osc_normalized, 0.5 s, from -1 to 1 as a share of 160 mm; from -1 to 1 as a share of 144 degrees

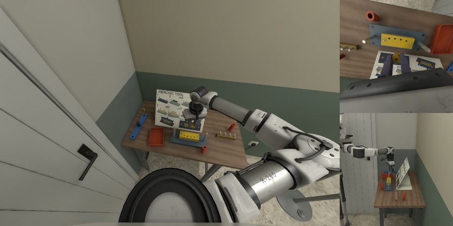R 645 -129 159, 1 0 -100, -18 98 0, 20. Base. Head 0 49. Camera 248 0 714, 66 0 -75, 0 -100 0

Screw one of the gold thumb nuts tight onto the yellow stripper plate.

[-0.089, -0.182, -0.291, 0.001, -0.001, 0.075, 1.00, 0.000, 0.000, 0.000, 0.000, 0.000]
